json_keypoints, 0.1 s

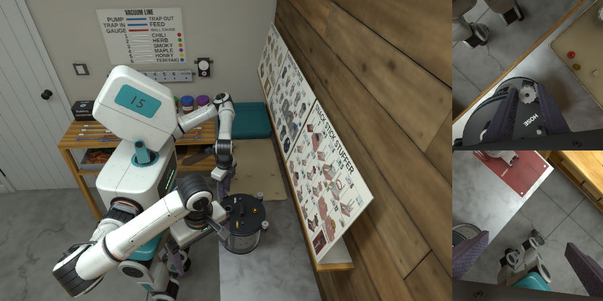R 359 -338 1295, 0 0 -100, -72 -70 0, 128. L 350 90 1056, 0 0 -100, 39 92 0, 33. Base. Camera 481 -702 1997, -11 75 -66, 99 15 -1
{"right": {"points": [358.7, -337.6, 1414.5, 411.8, -286.3, 1294.5, 305.6, -389.3, 1294.6]}, "left": {"points": [350.3, 89.9, 1176.1, 360.2, 114.0, 1056.0, 339.5, 65.1, 1056.2]}, "base": [0.0, 0.0, 0.000]}

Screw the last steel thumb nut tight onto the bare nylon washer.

{"right": {"points": [359.1, -337.5, 1414.5, 412.2, -286.1, 1294.5, 306.0, -389.2, 1294.6]}, "left": {"points": [349.4, 90.1, 1175.8, 346.9, 116.1, 1055.7, 351.6, 63.3, 1055.9]}, "base": [0.1, 0.0, 0.000]}
